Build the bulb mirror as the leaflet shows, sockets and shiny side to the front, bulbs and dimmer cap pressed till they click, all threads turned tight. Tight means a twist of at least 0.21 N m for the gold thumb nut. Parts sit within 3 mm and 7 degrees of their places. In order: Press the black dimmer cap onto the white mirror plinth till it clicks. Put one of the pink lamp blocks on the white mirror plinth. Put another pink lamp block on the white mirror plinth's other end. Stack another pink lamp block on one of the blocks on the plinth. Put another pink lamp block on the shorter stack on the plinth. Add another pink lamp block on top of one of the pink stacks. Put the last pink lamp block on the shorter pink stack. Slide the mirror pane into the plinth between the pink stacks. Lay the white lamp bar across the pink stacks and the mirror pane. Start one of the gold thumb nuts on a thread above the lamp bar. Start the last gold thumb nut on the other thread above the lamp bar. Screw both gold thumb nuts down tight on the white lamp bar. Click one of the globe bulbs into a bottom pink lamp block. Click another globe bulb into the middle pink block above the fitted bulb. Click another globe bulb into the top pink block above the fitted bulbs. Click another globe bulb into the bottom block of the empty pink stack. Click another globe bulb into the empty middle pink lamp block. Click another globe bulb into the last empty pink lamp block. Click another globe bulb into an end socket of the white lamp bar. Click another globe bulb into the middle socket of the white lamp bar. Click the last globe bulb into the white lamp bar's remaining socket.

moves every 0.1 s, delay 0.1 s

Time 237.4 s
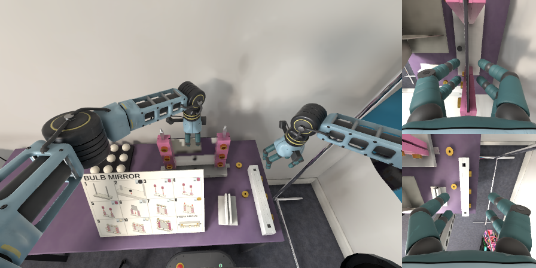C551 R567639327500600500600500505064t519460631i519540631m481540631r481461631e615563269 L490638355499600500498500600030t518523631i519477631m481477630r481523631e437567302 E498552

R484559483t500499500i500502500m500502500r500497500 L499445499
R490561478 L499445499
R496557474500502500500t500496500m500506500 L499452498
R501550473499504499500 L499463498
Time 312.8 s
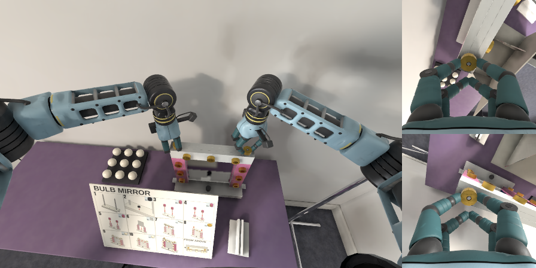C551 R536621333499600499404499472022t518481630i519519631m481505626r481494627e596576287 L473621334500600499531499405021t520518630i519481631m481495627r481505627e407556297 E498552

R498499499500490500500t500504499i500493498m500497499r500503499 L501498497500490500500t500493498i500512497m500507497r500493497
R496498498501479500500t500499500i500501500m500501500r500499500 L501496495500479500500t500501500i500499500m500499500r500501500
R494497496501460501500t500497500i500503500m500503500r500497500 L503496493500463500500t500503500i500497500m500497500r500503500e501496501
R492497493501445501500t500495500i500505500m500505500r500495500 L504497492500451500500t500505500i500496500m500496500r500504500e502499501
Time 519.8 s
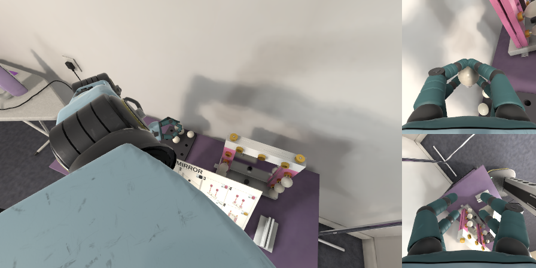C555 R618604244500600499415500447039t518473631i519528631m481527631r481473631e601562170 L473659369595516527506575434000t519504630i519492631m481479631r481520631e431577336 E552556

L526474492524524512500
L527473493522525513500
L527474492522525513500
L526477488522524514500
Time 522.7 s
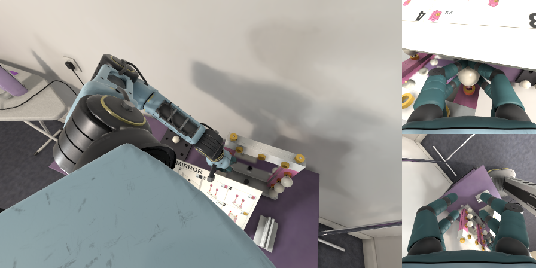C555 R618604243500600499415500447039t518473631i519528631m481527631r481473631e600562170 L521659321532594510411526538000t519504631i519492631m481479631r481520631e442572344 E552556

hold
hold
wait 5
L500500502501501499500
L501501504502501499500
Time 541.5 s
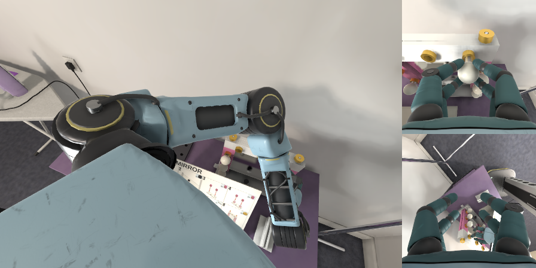C555 R617604244500600500415500447039t518473631i519528631m481527631r481473631e600562170 L569645305536546581592500460013t519513630i519484630m481484630r481514630e524567310 E552556

Li501514494m501515494r501486494
Li501514494m501515494r501486494
Li501514494m501515494r501486494
L499499501t499486494i501522490m501523489r501478489
L500499504t499479489i501532481m501533481r501468481
L501500507t499478489i501533480m501534480r501467480
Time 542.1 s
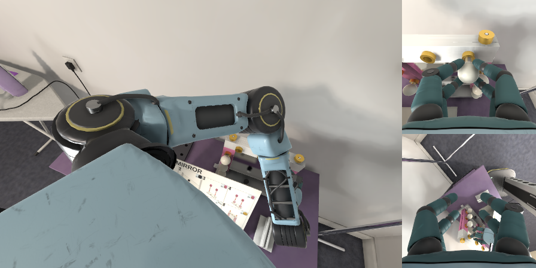C555 R617604243500600500415500447039t518473631i519528631m481527631r481473631e600562170 L570645305536546581592500460012t519513630i519485630m481484630r481514630e524567311 E552556

L502500509t499479489i501533480m501533480r501468480
L502501510i501532480m501533480r501468480
L503501511i501532481m501533480r501468480
L504502513i501532481m501533480r501468481
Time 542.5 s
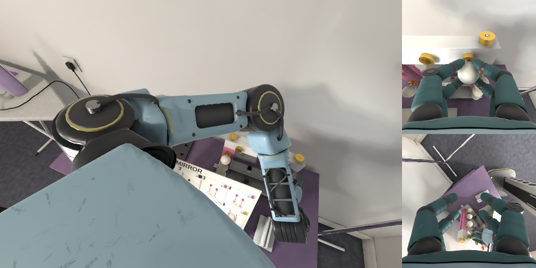C555 R618604244500600500415500447039t518473631i519528631m481527631r481473631e600562171 L570645307536547581592500460010t519512630i519486630m481485630r481513630e524567312 E552556

L505502516i501532481m501533480r501468481
L505502517t500479489r500468480
L505502517
hold
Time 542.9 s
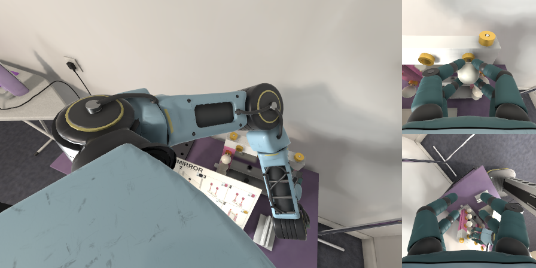C555 R618604245500600500415500447039t518473631i519528631m481527631r481473631e601562174 L571645309536547581591500460009t519512629i519486629m481485630r481513630e525567315 E552556

hold
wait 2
L503501510
L501501506
L500500502
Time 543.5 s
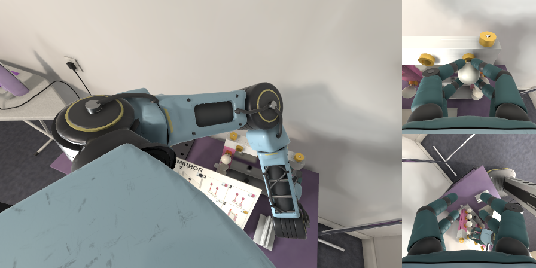C555 R618604245500600500415500447039t518473631i519528631m481527631r481473631e601562173 L571645309536547581591500460007t520510629i519486629m481486629r481514630e525567315 E552556

L498499499
L498499498
hold
hold
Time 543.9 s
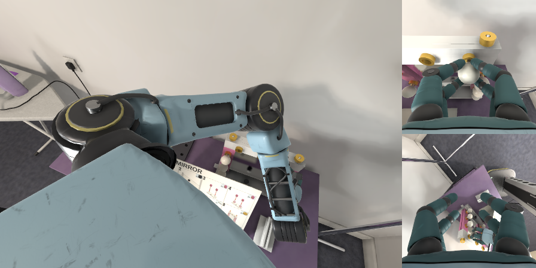C555 R618604244500600499415499447039t518473631i519528631m481527631r481473631e600562171 L570645307535547581592500460007t521510629i519486629m481486629r481514630e524567312 E552556

L498500500t498482490i500530482m500531481
Lt498489495i500522489m500523489r500477488
Lt498505500i500502498m500503498r500497497
L499500500t498516502i500488501m500489501r500512501
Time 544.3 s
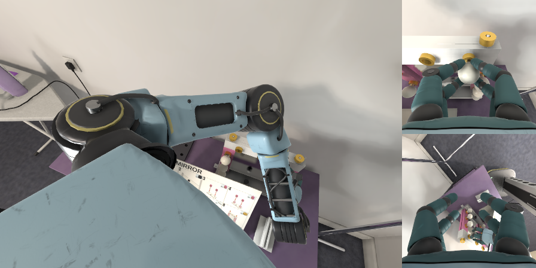C555 R617604243500600500415500447039t518473631i519528631m481527631r481473631e600562170 L570645307536547581592500460008t521510629i519486629m481486629r481514630e524567312 E552556

L499500500t498517502i500486502m500486502r500513501
Lt499515502i500485502m500485502r500514502
Lt500506501i500492501m500492501r500507501
Lt500501500i500498500m500498500r500502500
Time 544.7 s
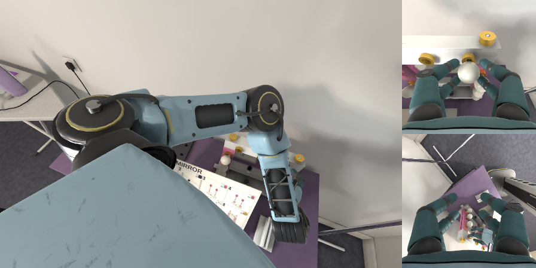C555 R617604243500600500415499447039t518473631i519528631m481527631r481473631e600562170 L570645307536546581592500460037t519528631i519474631m481474631r481526631e524567311 E552556

Lt500498500m500501500
Lr500499500
Li500501500
L498498499t500501500i500499500m500499500r500501500
L495489491
L491479483i500499500
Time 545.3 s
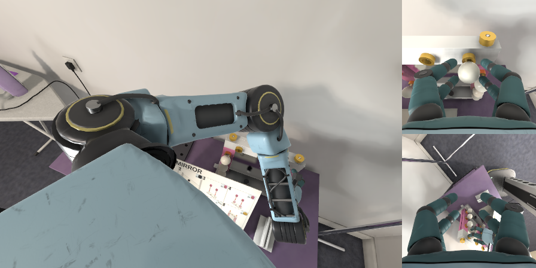C555 R617604244500600500415500447039t518473631i519528631m481527631r481473631e600562170 L570645307536546581592500460040t519528631i519472631m481472631r481528631e524567311 E552556

L486470479496497501500
L482467483491494502500
L480469496484489504500
L478474509477485505500
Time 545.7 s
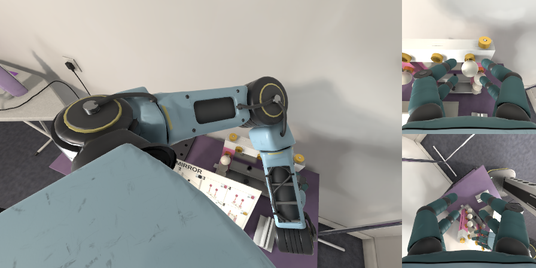C555 R617604244500600500415499447039t518473631i519528631m481527631r481473631e600562170 L566636301533550580593499462042t519529631i519471631m481471631r481529631e524563313 E552556

L474479519473481505500
L469482523473479504500
L460487525475476502500
L451491527478473500500
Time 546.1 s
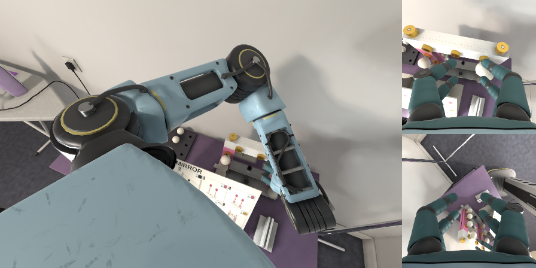C555 R617604244500600500415499447039t518473631i519528631m481527631r481473631e600562170 L558629305515573566598496482042t519529631i519471631m481471631r481529631e515556329 E552556

L442497528481470498500
L435501529484468497500
L430505530487467497500
L428506531490466498500
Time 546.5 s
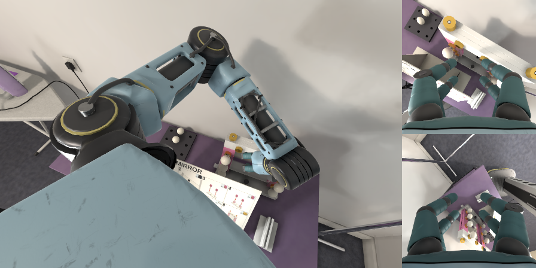C555 R617604243500600500415499447039t518473631i519528631m481527631r481473631e600562170 L540627314497587548599494516042t519529631i519471631m481471631r481529631e496556344 E552556

L428508531492466499500
L429511532493465499500
L434516535495465497500
L440521539498464496500
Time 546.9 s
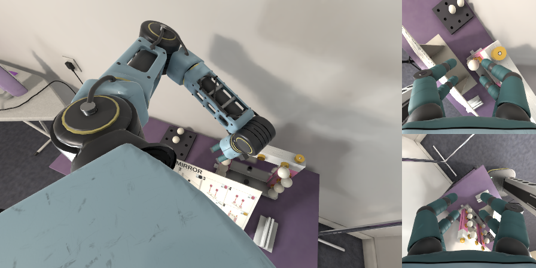C555 R618604243500600500415499447039t518473631i519528631m481527631r481473631e600562170 L516630324484593534585495553042t519529631i519471631m481471631r481529631e468556351 E552556

L448528543501465494500
L457533547503465492500
L466540549505467489500
L473544552507468488500
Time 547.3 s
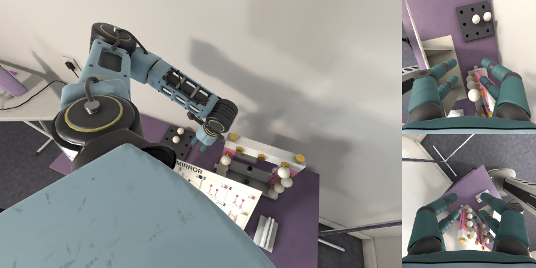C555 R618604243500600500415500447039t518473631i519528631m481527631r481473631e600562170 L498639339478594524555491583042t519529631i519471631m481471631r481529631e444556348 E552556

L478547553509469486500
L481548554509469485500
L483548553508469484500
L483547552508469484500
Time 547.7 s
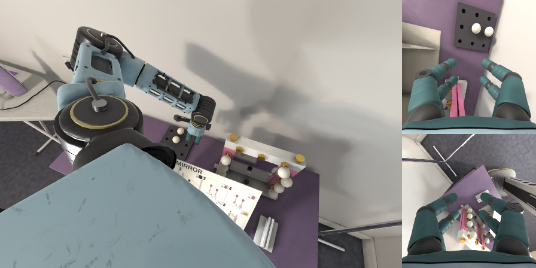C555 R618604243500600500415500447039t518473631i519528631m481527631r481473631e600562170 L490655358483595524517478596042t519529631i519471631m481471631r481529631e437557346 E552556

L483543547508469484500
L484539541508469484500
L484532534508469484500
L485527528509470484500e508510501
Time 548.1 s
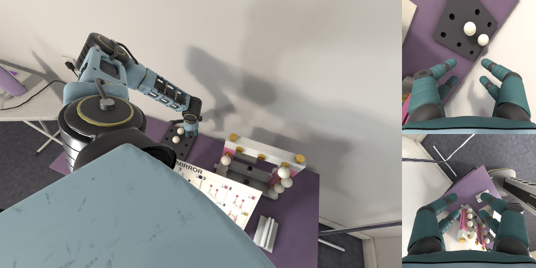C555 R618604243500600500415500447039t518473631i519528631m481527631r481473631e600562170 L484671375491596528476471593042t519529631i519471631m481471631r481529631e440561346 E552556

L485522522510470484500e506509500
L485519517510470483500
L484517515509470483500
L484516514508471482500
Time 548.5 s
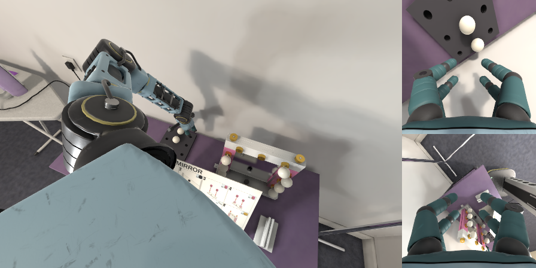C555 R618604243500600500415500447039t518473631i519528631m481527631r481473631e600562170 L479680385498593536439470574042t519529631i519471631m481471631r481529631e442565346 E552556

L484515514508471481500
L483515513508471481500
L484514512507473481500
L485513512506475482500
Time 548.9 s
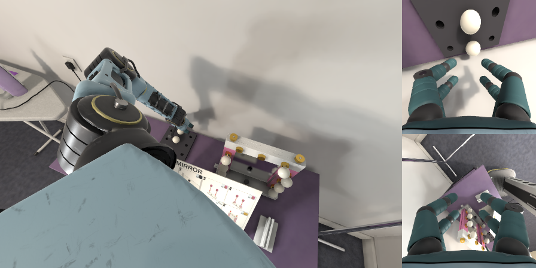C555 R618604243500600499415500447039t518473631i519528631m481527631r481473631e600562170 L473685390504590544413481545042t519529631i519471631m481471631r481529631e441569344 E552556

L488510510505480485500
L491508507503485488500
L495504503502491493500
hold
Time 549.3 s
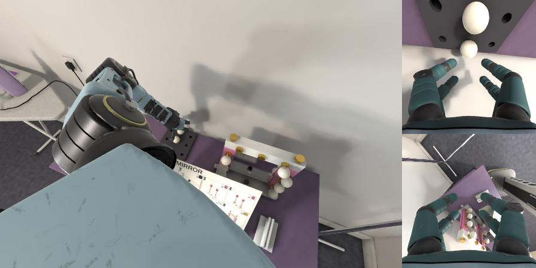C555 R618604243500600499415500447039t518473631i519528631m481527631r481473631e600562170 L469690394508586551402497520042t519529631i519471631m481471631r481529631e440574342 E552556

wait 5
L500499498
hold
hold
L500499499
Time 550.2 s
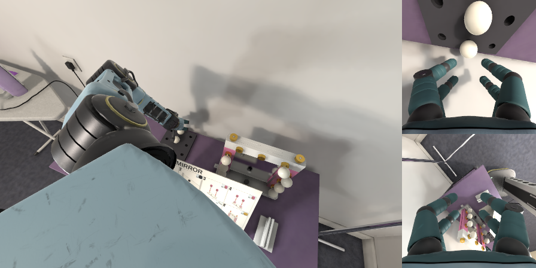C555 R618604243500600499415500447039t518473631i519528631m481527631r481473631e600562170 L469690395508585552401500517042t519529631i519471631m481471631r481529631e440575342 E552556

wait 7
L500509499
L500519498501500500500
L500526498
L499527498
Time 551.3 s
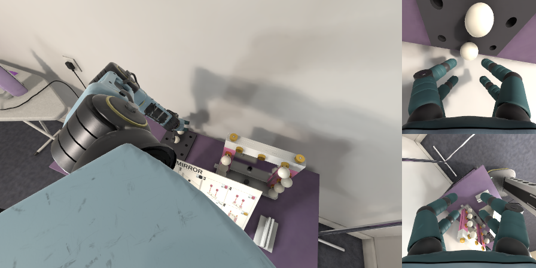C555 R618604243500600499415500447039t518473631i519528631m481527631r481473631e600562170 L469693395509585552401500517042t519529631i519471631m481471631r481529631e441577341 E552556

L499526498
L499523498
L500515498
hold
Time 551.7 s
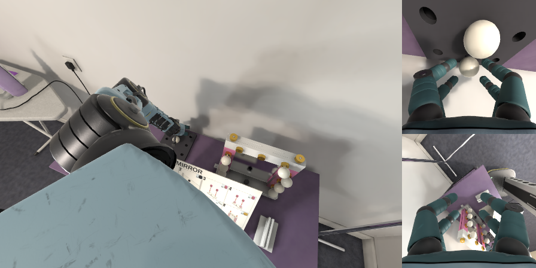C555 R618604243500600499415500447039t518473631i519528631m481527631r481473631e600562170 L469702395509585552401500517042t519529631i519471631m481471631r481529631e446586338 E552556

hold
hold
Lt500494500i500505500m500505500r500495500
hold
Lt500494500m500505500r500495500
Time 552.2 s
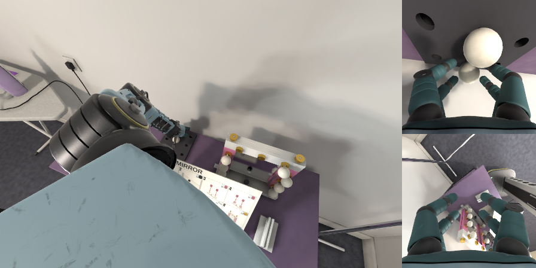C555 R618604243500600499415500447039t518473631i519528631m481527631r481473631e600562170 L469704394508585552401500517040t519528631i519472631m481472631r481528631e448588337 E552556

Lt500494500i500505500m500505500r500495500
Lt500494500i500505500m500505500r500495500
Lt500494500m500505500r500495500
Lt500494500i500504500m500505500r500495500
